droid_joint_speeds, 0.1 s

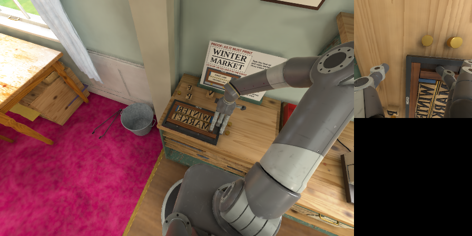R joints 19 49 36 114 -69 36 -129, 563 92 57, 10 0 -100, -99 2 -10, 122, tips 0 -74 176, 30 122 159, 0 72 178, -30 125 157. Torso joints 886. Base. Camera 2 180 879, 46 17 -87, 35 -94 0

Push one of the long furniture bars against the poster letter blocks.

[-0.06, 0.01, 0.01, -0.02, 0.00, 0.02, 0.04, 0.19, 0.000, 0.000, 0.000, 0.000, 0.000, 0.000, 0.000, 0.000, 0.000, 0.000, 0.000, 0.000, 0.000, 0.000, 0.000, 0.00]
